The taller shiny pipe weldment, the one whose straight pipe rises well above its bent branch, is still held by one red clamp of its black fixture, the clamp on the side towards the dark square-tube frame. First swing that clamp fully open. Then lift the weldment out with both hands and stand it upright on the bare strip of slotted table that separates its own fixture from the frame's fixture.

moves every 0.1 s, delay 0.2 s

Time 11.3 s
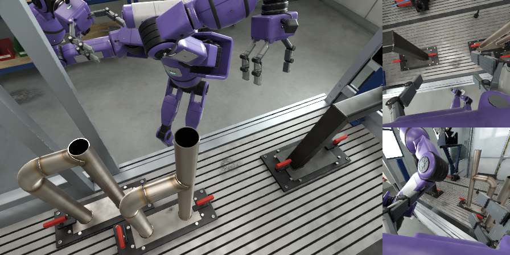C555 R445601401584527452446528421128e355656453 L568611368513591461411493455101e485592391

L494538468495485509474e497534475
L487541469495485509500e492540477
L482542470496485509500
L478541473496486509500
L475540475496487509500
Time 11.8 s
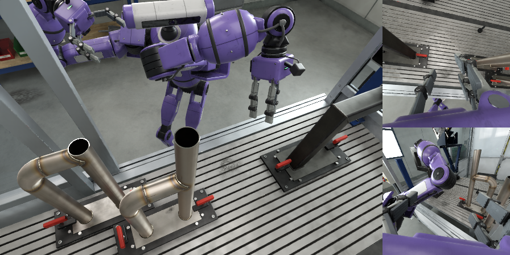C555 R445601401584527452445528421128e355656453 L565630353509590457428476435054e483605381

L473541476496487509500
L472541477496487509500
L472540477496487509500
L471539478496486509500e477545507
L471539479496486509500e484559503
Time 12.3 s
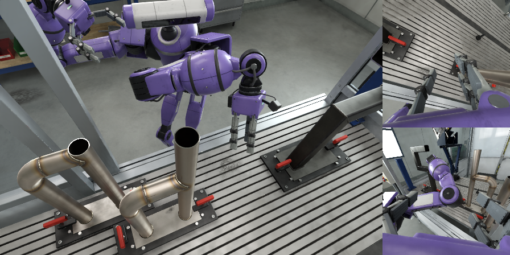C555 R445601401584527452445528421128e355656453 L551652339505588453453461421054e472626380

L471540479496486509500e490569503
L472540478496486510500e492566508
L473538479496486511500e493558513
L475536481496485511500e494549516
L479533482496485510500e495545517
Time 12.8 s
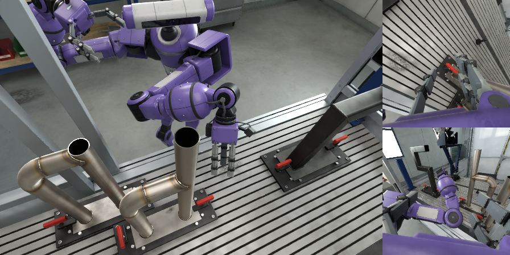C555 R444601401584527452446528421128e355656453 L535674328503586449483450415054e463658384

L482531482495485510500e499542516
L486527484495486510500e502537514
L489524486496487509500e503530512
L492520487496489508500e501521511
L494518488497491506500e501517509
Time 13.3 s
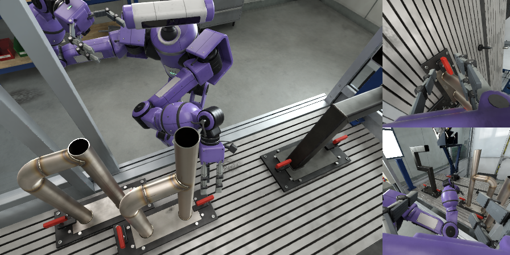C555 R445601402584527452446528421128e355656453 L524692318502582443520444420054e462685393

L496518488498494504500e503515506
L498519487499497502500e504513504
L500517488
L500513490
L500509494
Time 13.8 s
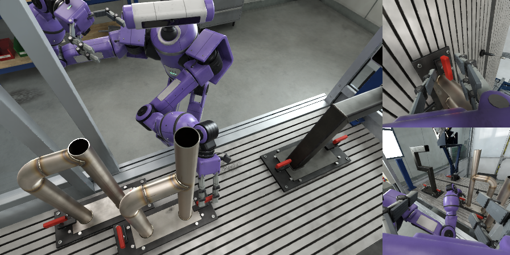C555 R445601402584527452446528421128e355656453 L522702312503581441532444424054e464692396

hold
hold
L500500500500500500460
L500500500500500500460
L500500500500500500460
hold
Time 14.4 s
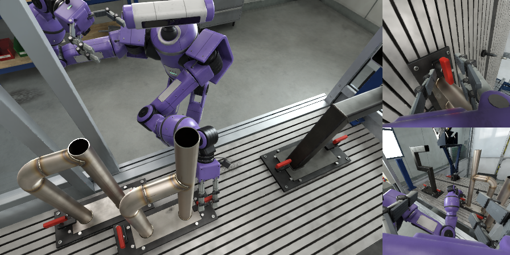C555 R445601402584527452446528421128e355656453 L522704310502581441532444424054e465693396

L500500500500500500460
L500500500500500500463
hold
hold
hold
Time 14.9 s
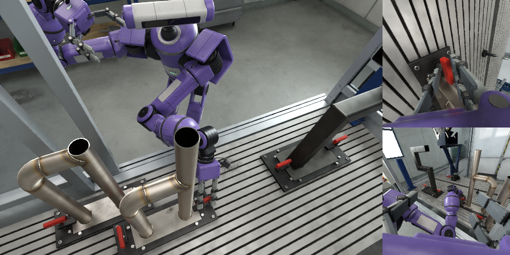C555 R444601402584526452446528421128e355656453 L522704310502582442533445423031e465693396

hold
L500500500498506499500
L500501501497511499500
L500501501497515499500
L500501502497517499500
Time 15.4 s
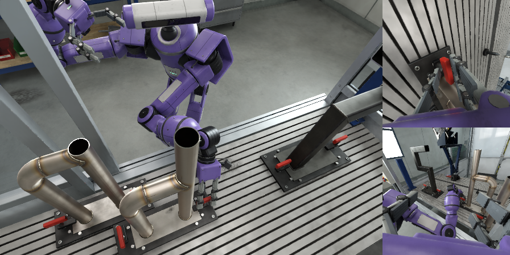C555 R445601401584527452446528421128e355656453 L522704310498582443527446420030e466692394

L501501502497519499500e509499490
L501501502497519499500e507491488
L501501501497519500500e506488487
L501501501498519500500e508487486
L501501501498519500500e509486485
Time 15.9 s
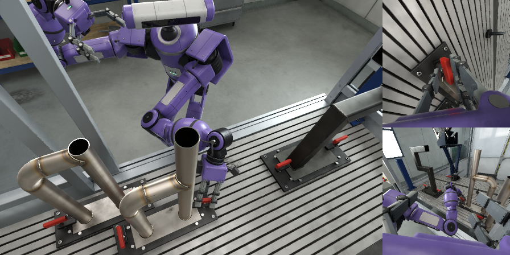C555 R444601402584526452446528421128e355656453 L522704310480582446500445416030e471689386

L501501501498519500500e509485485
L501501501498520501500e511485484
L501502500498519501500e510480484
L501502500498519501500e508471484
L501502500498519501500e508465484
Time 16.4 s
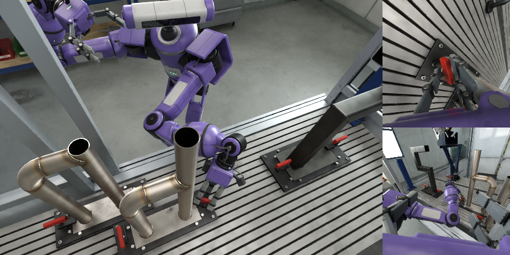C555 R444601402584526452446528421128e355656453 L523704310464582455474445420030e475682379

L501502500498519501500e510465485
L501502500498519502500e513469486
L501502500498519502500e516472486
L501501500499520502500e517475487
L501501500499520502500e518477488
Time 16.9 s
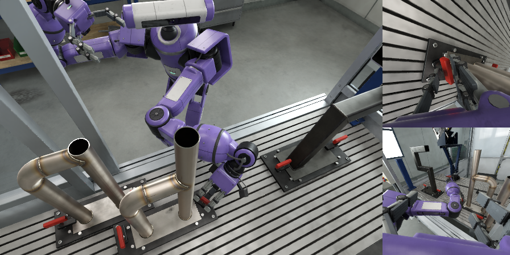C555 R444601402584526452446528421128e355656453 L523704310451582471446445436030e481662370

L501501499499519503500e518480490
L500502499499518503500e519483490
L500502499499518503500e519484491
L500502499499517503500e517486493
L500502499499514503500e516487494
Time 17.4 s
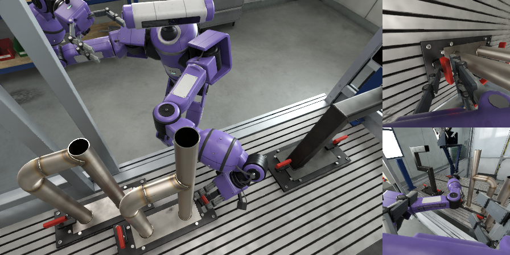C555 R444601402584526452446528421128e355656453 L524704310444582490428446458030e489652364

L500502500499512503500e515490494
L500502500500509503500
L500502500499506503500
hold
hold
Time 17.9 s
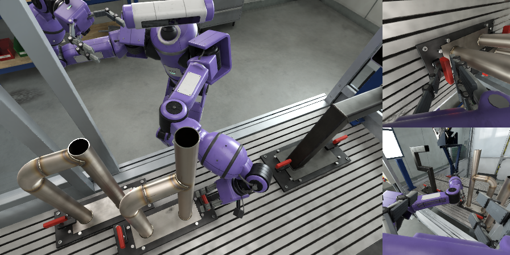C555 R444601402584526452446528421128e355656453 L524704309444583499422446468030e493647363

L500502500498505503521
hold
hold
hold
hold
hold
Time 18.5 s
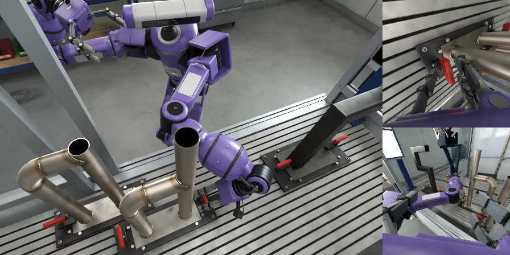C555 R445601402584527452446528421128e355656453 L524705309442582500422445471051e494648362

hold
hold
R503505493500501500460 L506487503498502500534e504478500
R506511485500503501460 L512472506494504499500e505459502
R510516477501505502460 L515459508490506497500e503448507
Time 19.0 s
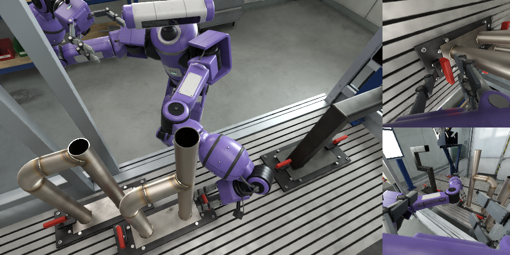C555 R445601400583527451445528421128e355657453 L525703310441581500422444474051e495644362

R512520471501506502500 L514454510488508496500e503440512
R514523465501507502468 L511449508487509495500e505434518
R515526461501508503500 L507448507488509495500e506434524
R515526459501509504500 L504447507488509495500e504443526
R516525458501510504500 L502445506487509496500e499457525
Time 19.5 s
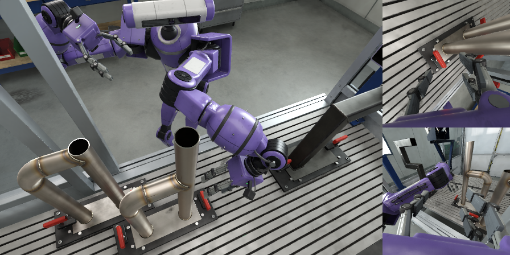C555 R450611386577531444437528428088e356657450 L531681314445583491417444496084e497619367

R517525456501511503500 L499447505487509496500e494469522
R516525454501512504500 L497448504488508496500e493474521
R516523453501513504500 L495449502488508496500e494475522
R517523453501514505500 L493451501488509496500
R517520453501515505500 L492452500487509496500
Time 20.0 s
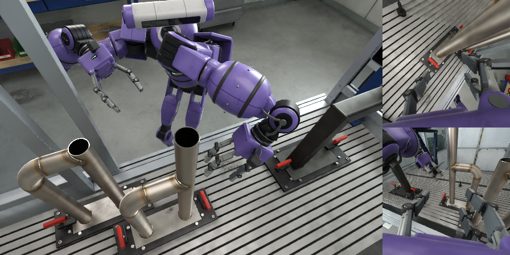C555 R459626359561538431421524443085e363654435 L531649317449583477415454525085e496593383

R516519452502517505500 L491453499487509496500
R514518452502518506500 L489456498487509496500
R513515454502518507500 L488460496487509497500e494490513
R512512457502518507500 L487465495487509497500
R510510459501519507500 L487468494487509496500
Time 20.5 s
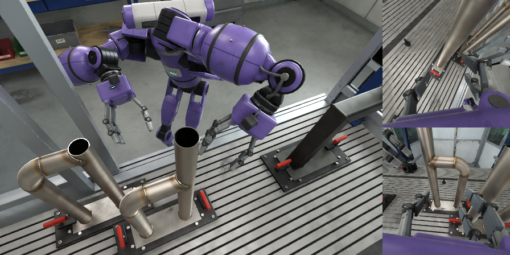C555 R466636335537545419407517467085e375650420 L526626316450580467418467546085e494586391

R507510463501519507500 L487472493487508496500
R506508466502518506500 L487475492487508497500
R504507469502518506500 L486481492488508497500
R503507470501518506500 L486485490488508497500
R502507469501514505500 L486488489489508497500
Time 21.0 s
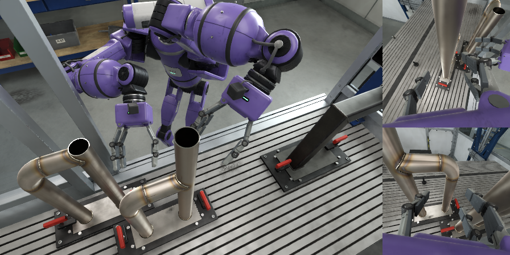C555 R470641315504552415400507500085e396642404 L519610313448574456425486565085e492582397

R501508467501509503500 L486492489490506497500
R499510466500505502500 L483497486494503499500
R498511467 L481501484498501500500
R497510471 L483505484
R497509476 L487507486500500500500
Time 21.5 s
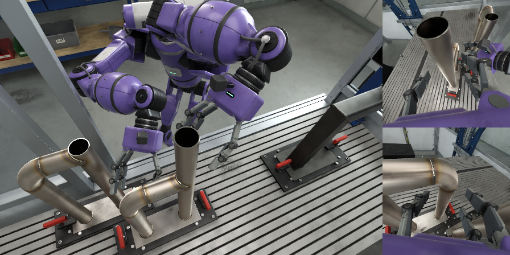C555 R470646297484554417402499518085e414639397 L510606307446568450432500574085e489582399

R497507482 L490507490
R498505487 L493505494
R499503493 L496503497
hold
hold
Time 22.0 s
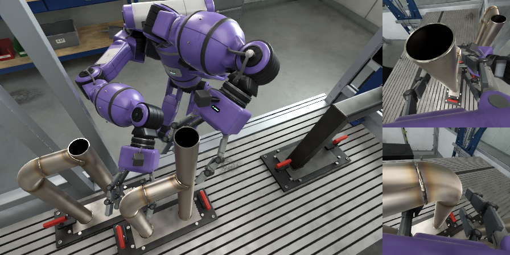C555 R468650287484553417402500518085e420641395 L504609301446568451432500574085e487586396

hold
R500500500500500500460 L500500500500500500460
R500500500500500500460 L500500500500500500460
R500500500500500500460 L500500500500500500460
L500500500500500500460
R500500500500500500460 L500500500500500500460
R500500500500500500460 L500500500500500500460
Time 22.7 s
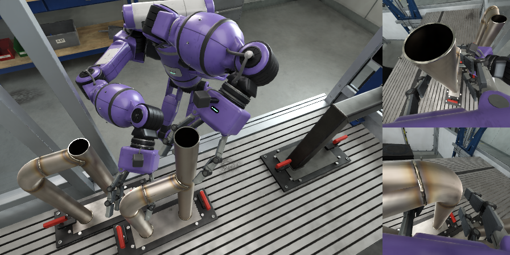C555 R468650286484553417402500518066e420641395 L504609301446568451432500574063e486586396

R500500500500500500490 L500500500500500500490
R500500500500500500490 L500500500500500500490
R500500500500500500490 L500500500500500500490
hold
hold
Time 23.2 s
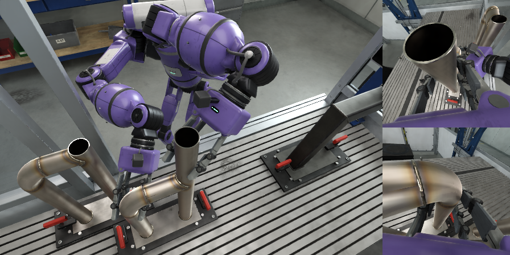C555 R468650286484553417402499518047e420641395 L504609301446568451432499573048e486586396

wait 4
R501494500 L501495502499500500500
R501487500499500502500 L503490503499500501500
R501478501 L504482503498500502500
R500467502497500503500 L504472505497501502500
R500455505 L504461508
R500445507 L503450510
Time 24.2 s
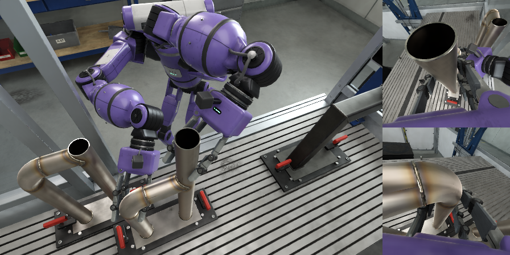C555 R468648285484554418402499518047e421640395 L504607300445567451432498573048e488585396

R499444506 L502449508
R499448503 L502453506
R499458502 L502463504
R498466502 L501471504
R498476504 L501481506
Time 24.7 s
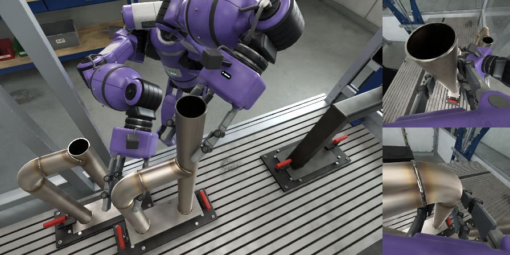C555 R469627286484553417402498518047e426628396 L505586301445567450432498573048e496579397

hold
L501492506
R499488504
R501488504 L503493506499500500500
R509488507498496501500 L510493513499497500500
